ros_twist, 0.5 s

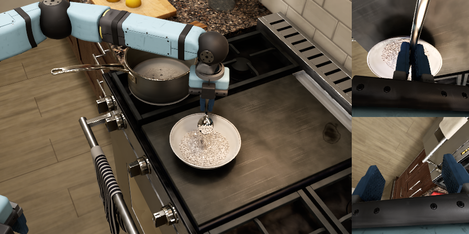R 507 63 342, 0 0 -100, 0 100 0, 94. L 670 644 159, 1 -3 -100, 97 24 1, 8. Camera 831 -100 922, -21 65 -73, 94 33 2

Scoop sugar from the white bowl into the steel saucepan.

right_twist: {linear: {x: 0.000, y: 0.000, z: 0.000}, angular: {x: 0.00, y: 0.00, z: 0.00}}
right_gripper: {position: 0.094}
left_twist: {linear: {x: -0.099, y: -0.087, z: 0.005}, angular: {x: 0.00, y: 0.01, z: 1.36}}
left_gripper: {position: 0.000}
